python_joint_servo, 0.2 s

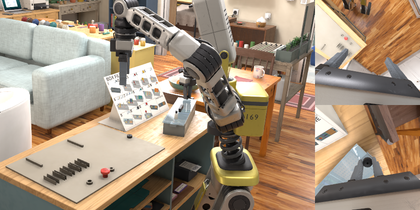R joints 109 109 -113 47 -91 82 -15, 98 -768 98, 0 0 -100, -71 -70 0, 26. L joints 154 36 -122 78 -45 111 -145, 392 242 511, 0 0 -100, 0 100 0, 110. Torso joints 449. Base. Camera 303 1457 878, -1 -94 -35, -100 0 5
right.servo_j([1.900, 1.910, -1.978, 0.827, -1.584, 1.424, -0.266])
right.gripper.move(0.026)
left.servo_j([2.684, 0.632, -2.129, 1.358, -0.782, 1.944, -2.523])
left.gripper.move(0.110)
torso.move(0.449)
base.move(0.000, 0.000, 0.000)

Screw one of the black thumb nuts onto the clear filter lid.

right.servo_j([1.868, 1.900, -1.984, 0.816, -1.545, 1.413, 0.208])
right.gripper.move(0.000)
left.servo_j([2.684, 0.631, -2.129, 1.358, -0.782, 1.944, -2.522])
